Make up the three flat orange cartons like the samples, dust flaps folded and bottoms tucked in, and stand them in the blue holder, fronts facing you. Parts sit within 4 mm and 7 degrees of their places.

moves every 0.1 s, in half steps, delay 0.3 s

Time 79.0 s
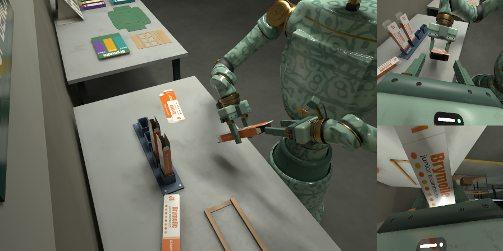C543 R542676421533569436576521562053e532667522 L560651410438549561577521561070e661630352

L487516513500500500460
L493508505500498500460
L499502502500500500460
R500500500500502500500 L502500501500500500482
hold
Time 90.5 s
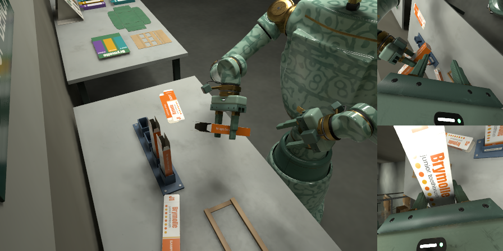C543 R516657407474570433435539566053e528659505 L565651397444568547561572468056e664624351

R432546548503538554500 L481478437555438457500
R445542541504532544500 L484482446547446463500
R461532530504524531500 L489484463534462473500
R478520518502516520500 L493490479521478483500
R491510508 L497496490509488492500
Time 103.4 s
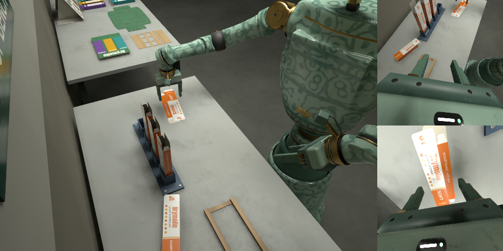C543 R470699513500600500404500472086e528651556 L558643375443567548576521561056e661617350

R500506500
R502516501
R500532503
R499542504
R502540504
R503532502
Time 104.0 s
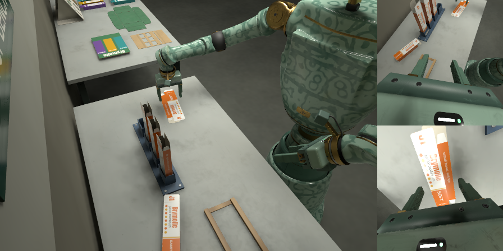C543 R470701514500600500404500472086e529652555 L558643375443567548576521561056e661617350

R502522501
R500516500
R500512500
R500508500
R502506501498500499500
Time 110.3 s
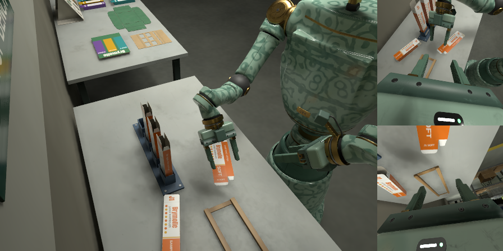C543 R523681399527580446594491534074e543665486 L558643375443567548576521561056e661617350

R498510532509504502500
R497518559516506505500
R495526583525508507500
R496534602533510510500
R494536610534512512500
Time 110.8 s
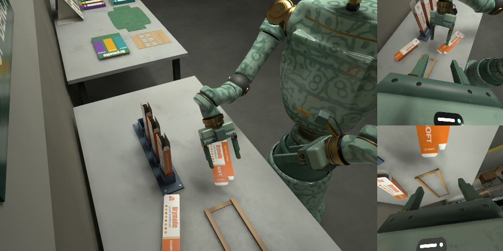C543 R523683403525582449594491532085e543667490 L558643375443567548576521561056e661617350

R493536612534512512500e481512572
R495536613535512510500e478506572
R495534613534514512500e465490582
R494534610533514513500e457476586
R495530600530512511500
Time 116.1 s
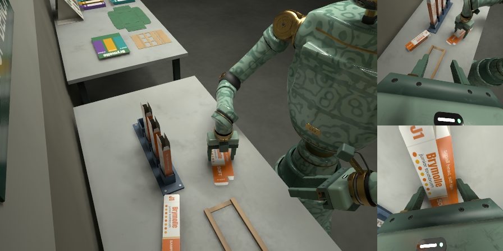C543 R523712430500600500600500505078e537670500 L561643350442567547575521562056e664617325

R504476485
R506482477
R508492468
R507498465
R506498464
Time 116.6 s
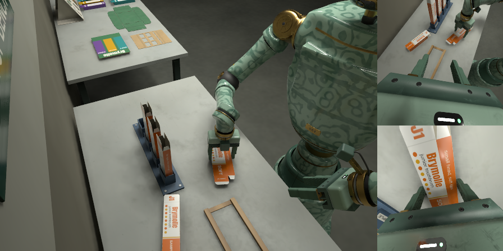C543 R524708428499600500600501506078e535668498 L561643350442567547575521562056e664617325

R507498465
R509500463
R507500465e511504463
R507498465
R507498465
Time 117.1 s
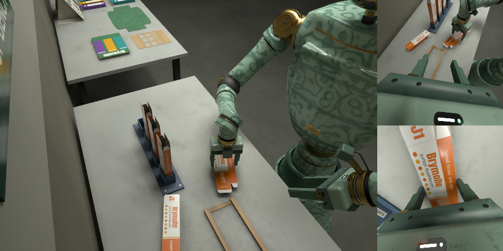C543 R526708418499600501600501506077e535668487 L561643350442567547575521562056e664617325

R507498465
R507498465
R507500465
R509500463
R509498463
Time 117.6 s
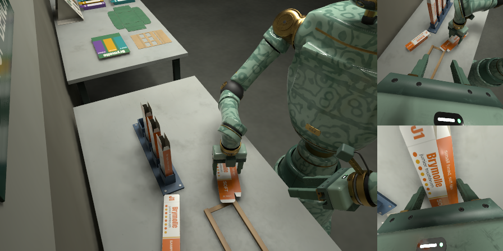C543 R527707408499600500600500505077e537667478 L561643350442567547575521562056e664617325

R509498466
R507498465
R507498465
R507498465
R507498465
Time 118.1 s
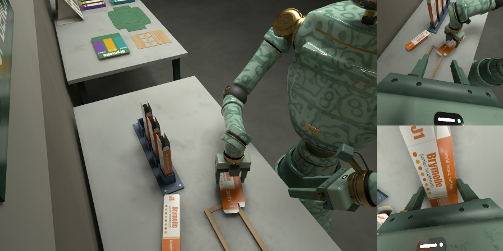C543 R529708399500600500600500506077e539665469 L561643350442567547575521562056e664617325

R507500465
R507500465
R507498465
R509498466
R507498465
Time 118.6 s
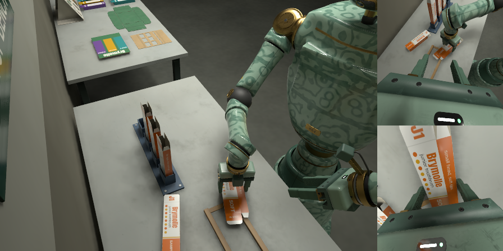C543 R531708390500600500600500505077e541663461 L561643350442567547575521562056e664617325

R507498465
R507498465
R509498466
R506498469
R505498478
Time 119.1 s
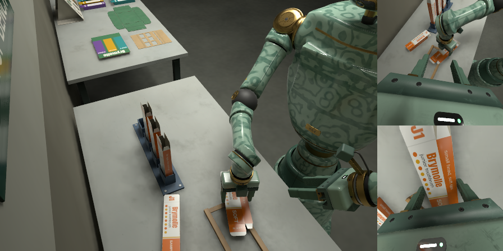C543 R533708380500600500600500505077e545657450 L561643350442567547575521562056e664617325

R504498485
R502500494
hold
hold
R502500494
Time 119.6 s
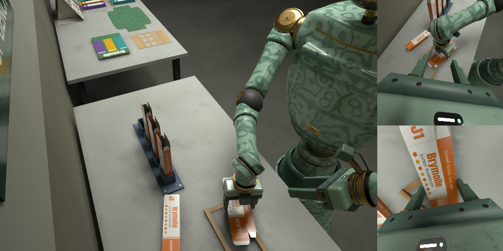C543 R534708374500600500600500505077e548653445 L561643350442567547575521562056e664617325

R506500487
R505500484
R506502487
R505508491
R502514497
R500520500
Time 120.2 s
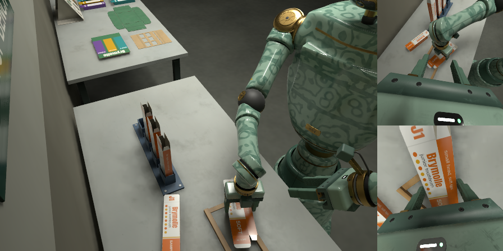C543 R534708372500600500600500505077e549651443 L561643350442567547575521562056e664617325

R500528503
R500526503
R500516503
R500502503
R500488503
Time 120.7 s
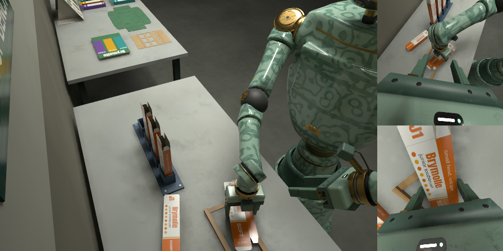C543 R535711370499600500600501506078e550650441 L561643350442567547575521562056e664617325

R499464502500496500500
R497442498498490499500
R491436493497476498500
R484436488494458498500
R478440483490438497500
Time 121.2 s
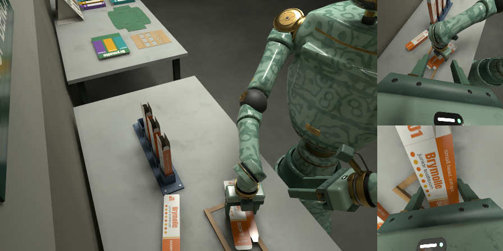C543 R535707370500600499600500508078e549650442 L561643350442567548575521562056e664617325

R473442479487424497500
R472446478484418498500
R475446480482416501500
R482446484475418503500
R490444490471418505500
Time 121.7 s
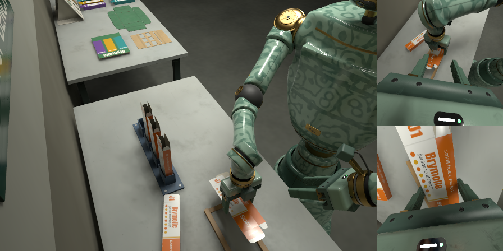C543 R529691366504600492583501555078e544643440 L561643350442567547575521562056e664617325

R503448500466420504500
R511448506463422504500
R521448512459424506500
R529446518453428508500 L500500503
R535444523447430512500 L495504506
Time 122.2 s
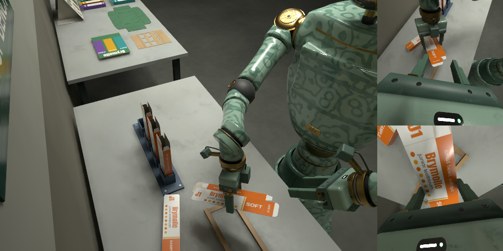C543 R526677363511596474530521593078e538643445 L561643350442567548575521562056e664617325

R536446526448434515500 L487510513
R533452523451444517500 L474520523
R528458520456454516500e512540533 L462530531
R522470515467468512500 L456534536
R514482508478480508500 L459534536500502500500
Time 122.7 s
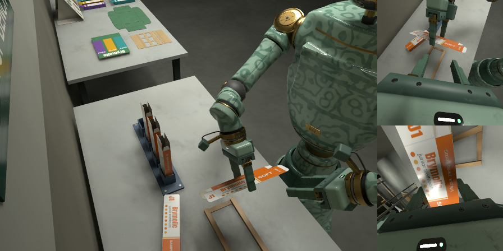C543 R534662369527579445463561570078e534655461 L559645351442567547575521562056e661618325

R506492505 L470524528
R503496502497498500500 L481514518
L491506508
hold
hold
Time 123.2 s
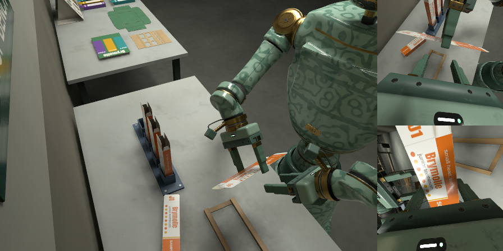C543 R538656371533569436444569546078e536660464 L549653359443567548576521561056e652623327

R500500500 L502498501
hold
L498504506
L493510509
L485520519
L477530525
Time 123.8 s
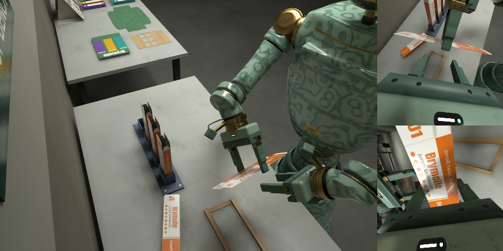C543 R538656371533569435444569546078e536660464 L548654360443567548576521561056e651623327

L474538530
R502498501500498500500 L470538532
L474536530
L479528524
R500500500 L489516514
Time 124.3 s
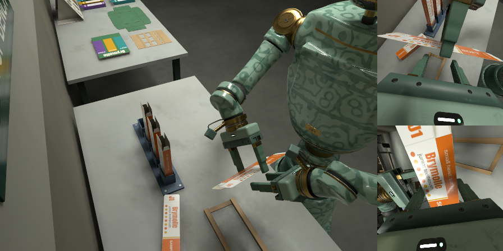C543 R538656371533569436444569546078e536660464 L542662367443567548576521561056e645627329

hold
L502500501
R502498501500500500490
R502498501500500500490
R502500501500500500490
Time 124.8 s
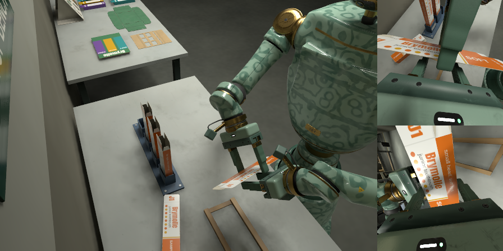C543 R538656371533569436444569545078e536660464 L539666370443567548576521561056e641630330

R500500500500500500482
hold
hold
hold
L499496504
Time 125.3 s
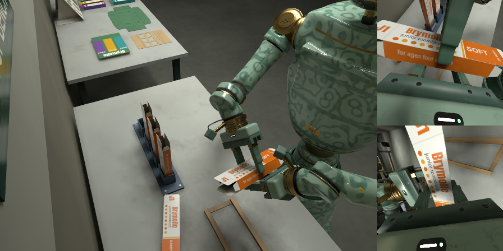C543 R538656371533569436444569545050e536660464 L539666370443567548576521561056e642630330

L497492508
L494486513
L492480519
L491476521
L490476523
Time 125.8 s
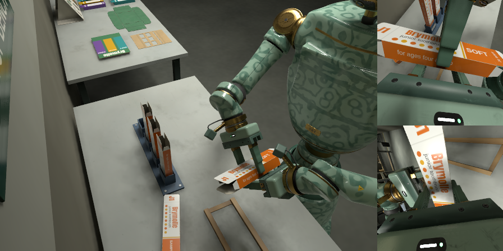C543 R538656371533569436444569545051e536659464 L538665371443567548576521561056e641629331

L490476523
L491476521
L494480518
L497488510
L507502495
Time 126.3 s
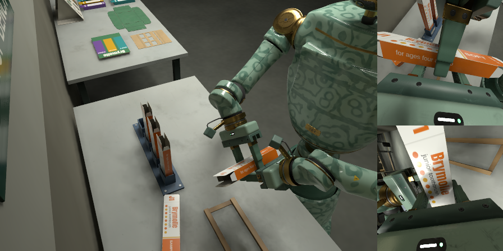C543 R538655372533569436444570545053e535659464 L536661375443567548576521562056e638627331

R505510497501502498500 L516518482500500503515
R499510502505508494500 L522532482501500506500
R493510509508516486500 L527538496503500510500
R486520517511526476500 L529534521503500515500
R485528526517536465500 L535530540505502517500
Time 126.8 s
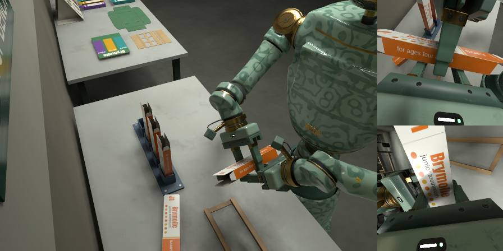C543 R538657371533569436445570547053e536660464 L538663373442566548576522562070e639628331

R487534533522544459500 L542520546506504515500
R491536537524548457500 L548508543508504512500
R496538540525550456500e508526542 L557496535510504510500
R502534542526550454500e512526543 L558486523509504507500
R512532543526552454500 L558476510509502505500
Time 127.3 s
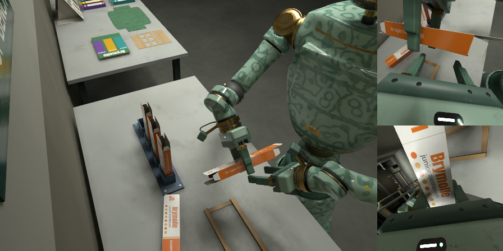C543 R535665378533569436490571570053e536664472 L549670381435555552574528562071e653638331

R518530542525550456500 L552466498509500505500
R522528543526548454500 L543456488507500501500
R526522541525548456500 L532448482507500498500
R527516534520542462500 L510440490505502497500
R523510526516532470500e513514526 L495440503505506494500
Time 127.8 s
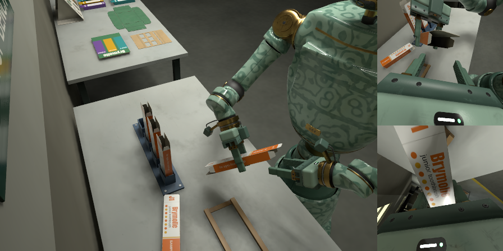C543 R538673389533569436550545574053e539670485 L563663383433548557573527563071e668635330

R516506515511520480500 L487450513503506492500
R509502507506510489500 L488466516504504495500e472480493
L493484509501502498500
R502500501501500498500 L498494503
hold
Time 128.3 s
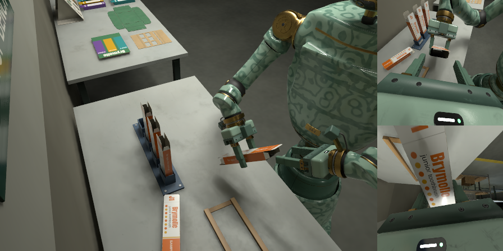C543 R543676395533569436576521562053e541673491 L562650383437549560576521562071e665629327

hold
L497506500503500500500
L493514502503502500500
L488520506504502498500
L487522507504502498500
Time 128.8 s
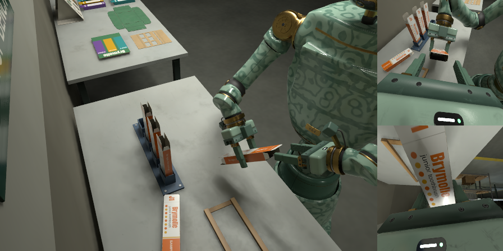C543 R543676395534569436576520562053e541673491 L562650384437549561576521562071e665628327

L487518507
R502498501 L491512508502500501460
L496506505500500500460
L499502502500500500463
hold
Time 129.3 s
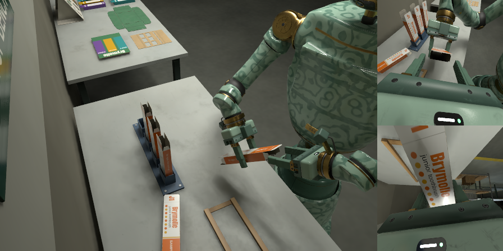C543 R543676395534569436576520562053e541673491 L559655385439548563577518561068e661632328

hold
L496502505
L494508508
L495508506
L498504503
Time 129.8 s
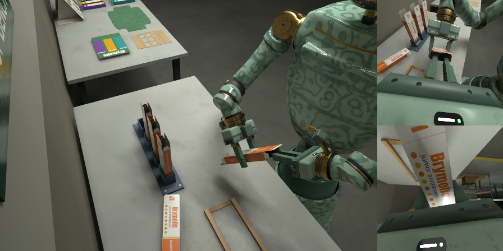C543 R543676395534569436576520562053e541673491 L558656385439547563577518561016e661632328

hold
L502498501
L511488493
L521474483
R500498500499500502500 L533460475495504503500
R498498499498498503500 L538454474489512507495
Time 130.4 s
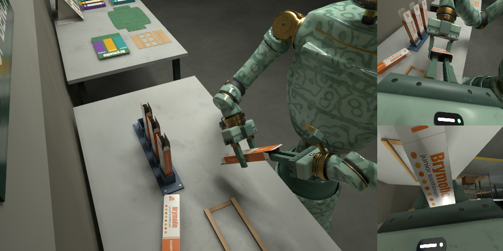C543 R543676395534569436576520562053e541673491 L557657386439547563577518561016e660633329

R492496494495490509500 L534464486482524514500
R486494486492480517500 L526482500475534521500
R479490475485470526500 L514498514466538530500
R476486469481462534500 L511506524460540537500
R476480466479456539500 L510512529455538541500
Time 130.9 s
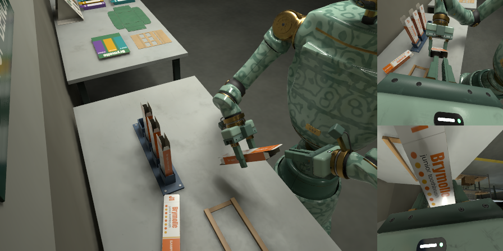C543 R542676394533569436572526565053e540672490 L566648381443549565582530549011e666629327

R479476463478454541500e492484455 L509514527455534541500
R483472461475454541500 L507514526453534540500
R488468460474454543500 L507514526453534540500e489504501
R495466461476454543500 L504514524453534537500
R503464461476452543500 L503514522451534533500
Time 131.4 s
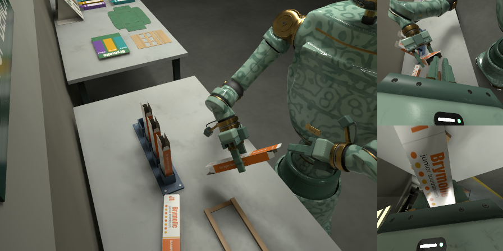C543 R536671385534569436531556577053e537668479 L568650387447556564574567502011e664632328

R507464465476454543500 L501514521454530530500
R510464467476454543500 L498514522455528528500
R515468474479458537500e505484465 L498512519460524525500
R516472480482466532500e507488472 L499510514467518520500
R513480487487478523500 L500508510477510513500
